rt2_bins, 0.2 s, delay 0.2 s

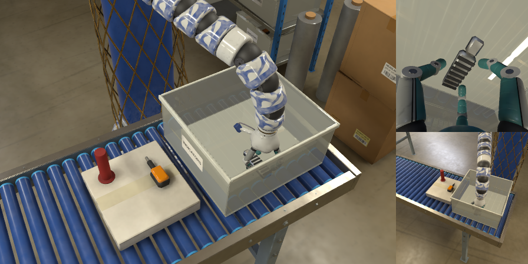R 849 -42 836, 0 0 -100, 0 100 0, 70, tips 0 -43 147, 37 22 146, -37 22 146. Camera 1404 -637 1818, -57 37 -73, 53 85 1

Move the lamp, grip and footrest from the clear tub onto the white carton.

0 128 128 128 128 128 128 130 128 128 128 128 128 128 128 128 128
